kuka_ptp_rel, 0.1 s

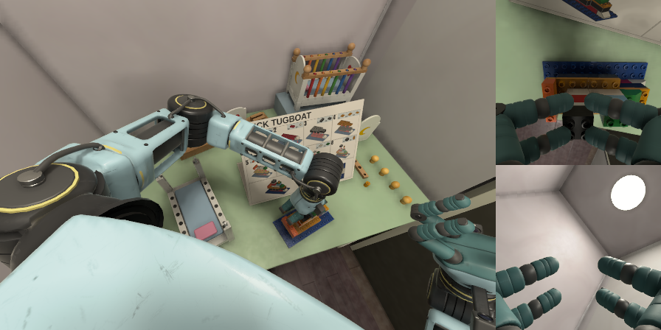R joints -29 10 6 137 -21 64 97, 296 -165 469, 16 50 85, -1 -86 51, 34, tips 19 -25 109, 19 25 109, -19 25 110, -19 -25 110. L joints 69 18 -94 104 -113 84 57, 355 -11 104, 0 -1 -100, 85 -53 1, 8, tips 19 13 107, 19 -12 107, -19 -15 106, -19 14 106. Torso joints 733. Base. Head 29 57. Camera 110 34 661, 47 26 -84, 48 -88 0

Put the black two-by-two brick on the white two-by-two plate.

R: PTP_REL {A1 -0.08, A2 -0.01, A3 -0.01, A4 0.08, A5 -0.02, A6 0.01, A7 -0.02}
R: GRIP(33.7)
L: PTP_REL {A1 0.22, A2 0.10, A3 0.23, A4 0.37, A5 0.24, A6 0.31, A7 0.15}
L: GRIP(0.0)
L: SET_thumb({thumb_x 0.0, thumb_y -3.0, thumb_z -3.3})
L: SET_index({index_x 0.0, index_y 4.3, index_z -4.9})
L: SET_middle({middle_x 0.0, middle_y 4.0, middle_z -4.2})
L: SET_ring({ring_x 0.0, ring_y -4.0, ring_z -4.2})
